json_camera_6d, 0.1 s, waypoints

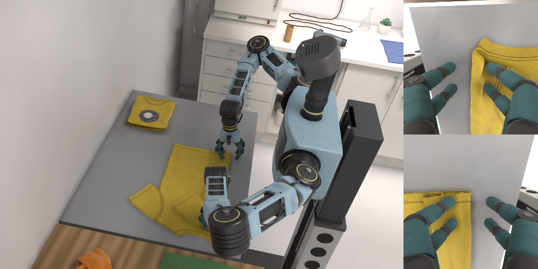R 115 78 1669, 4 78 63, 99 7 -15, 42, tips 19 -29 131, 19 29 131, -19 29 131, -19 -29 131. L 51 302 1395, 4 78 62, -98 -9 17, 42, tips 18 29 131, 19 -29 131, -19 -29 131, -19 29 131. Base. Camera 1152, 10 -76 -64
{"right": {"position": [0.115, 0.078, 1.669], "rotation": [0.166, -0.624, 0.763, 0.985, 0.075, -0.153], "gripper": 0.042, "thumb": [0.019, -0.029, 0.131], "index": [0.019, 0.029, 0.131], "middle": [-0.019, 0.029, 0.131], "ring": [-0.019, -0.029, 0.131]}, "left": {"position": [0.051, 0.302, 1.395], "rotation": [-0.185, 0.619, -0.763, -0.982, -0.088, 0.167], "gripper": 0.042, "thumb": [0.018, 0.029, 0.131], "index": [0.019, -0.029, 0.131], "middle": [-0.019, -0.029, 0.131], "ring": [-0.019, 0.029, 0.131]}, "base": [0.000, 0.000, 0.000]}

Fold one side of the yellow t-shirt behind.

{"right": {"position": [0.110, 0.057, 1.654], "rotation": [0.091, -0.628, 0.773, 0.996, 0.058, -0.070], "gripper": 0.041, "thumb": [0.019, -0.029, 0.131], "index": [0.019, 0.029, 0.131], "middle": [-0.019, 0.029, 0.131], "ring": [-0.019, -0.029, 0.131]}, "left": {"position": [0.045, 0.279, 1.379], "rotation": [-0.258, 0.609, -0.750, -0.966, -0.159, 0.203], "gripper": 0.042, "thumb": [0.018, 0.029, 0.131], "index": [0.019, -0.029, 0.131], "middle": [-0.019, -0.029, 0.131], "ring": [-0.019, 0.027, 0.131]}, "base": [0.001, 0.000, -0.001]}
